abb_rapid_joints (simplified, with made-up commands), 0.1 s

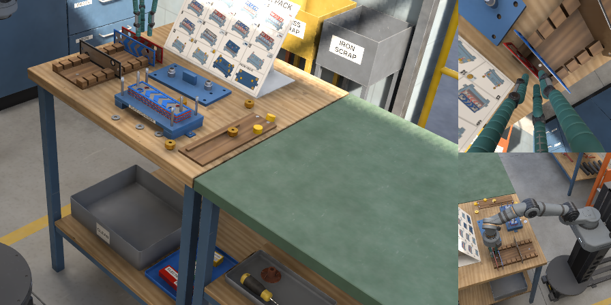R joints 10 -10 61 54 -22 77 -112, 710 -29 945, 0 0 -100, -100 -1 0, 27. Torso joints 819. Base. Camera -554 -1477 1812, 64 52 -57, 68 -73 10
MoveAbsJ [9.8,-9.6,60.8,53.8,-21.6,76.9,-112.5], v10, fine, tool0;
g_MoveTo 26.8;
Set_torso [818.5];
Set_base [0.0,0.0,0.0];

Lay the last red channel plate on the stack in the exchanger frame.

MoveAbsJ [10.0,-10.0,61.7,55.3,-20.5,74.0,-111.2], v80, fine, tool0;
